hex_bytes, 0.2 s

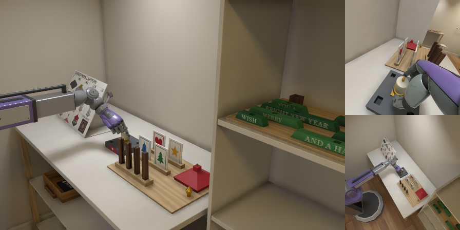R -229 613 1408, 34 90 28, 66 -1 -75, 27, tips 15 17 122, 16 82 123, 6 36 86, -8 30 76, -18 32 66. Base. Camera 1494, 0 35 94, 100 -1 0

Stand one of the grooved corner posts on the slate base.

8248027BF800800800B608008008007F57EE8008008008008018088187FD7FE830800800800
